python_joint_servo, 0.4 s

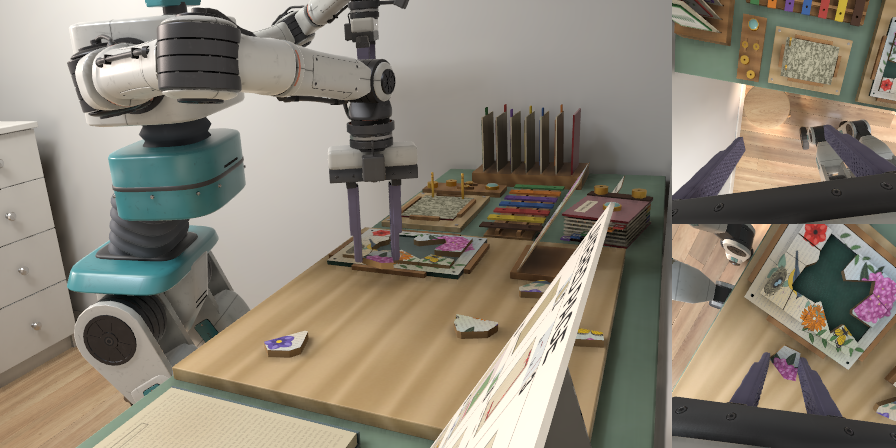R joints 98 47 -105 111 -88 80 -35, 423 -203 869, -1 0 -100, 99 14 -1, 45. L joints 111 69 -84 114 -72 110 -132, 370 328 1054, 0 0 -100, 0 -100 0, 128. Torso joints 331. Base. Camera 518 -1116 1203, -16 94 -30, 99 15 -7
right.servo_j([1.714, 0.825, -1.836, 1.942, -1.533, 1.391, -0.611])
right.gripper.move(0.045)
left.servo_j([1.942, 1.209, -1.470, 1.986, -1.256, 1.921, -2.301])
left.gripper.move(0.128)
torso.move(0.331)
base.move(0.000, 0.000, 0.000)

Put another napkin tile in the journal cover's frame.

right.servo_j([1.685, 0.606, -1.801, 1.753, -1.508, 1.396, -1.305])
right.gripper.move(0.035)
left.servo_j([1.944, 1.208, -1.469, 1.984, -1.254, 1.922, -2.302])
torso.move(0.330)
